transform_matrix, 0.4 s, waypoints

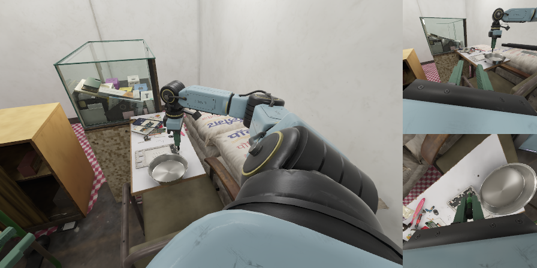R 394 -548 808, 0 0 -100, -40 92 0, 12. L 458 -69 873, 27 -96 0, -93 -26 -26, 30. Camera 60 -79 1236, 36 -74 -57, -90 -44 0
right matrix: -0.919 -0.395 0.005 0.394 -0.395 0.919 0.003 -0.548 -0.006 0.001 -1.000 0.808; gripper: 0.012
left matrix: -0.247 -0.932 0.266 0.458 -0.068 -0.257 -0.964 -0.069 0.967 -0.256 0.000 0.873; gripper: 0.030

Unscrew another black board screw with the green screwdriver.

right matrix: -0.919 -0.395 0.005 0.394 -0.395 0.919 0.004 -0.548 -0.006 0.001 -1.000 0.806; gripper: 0.000
left matrix: -0.248 -0.931 0.266 0.458 -0.069 -0.257 -0.964 -0.069 0.966 -0.258 0.000 0.873
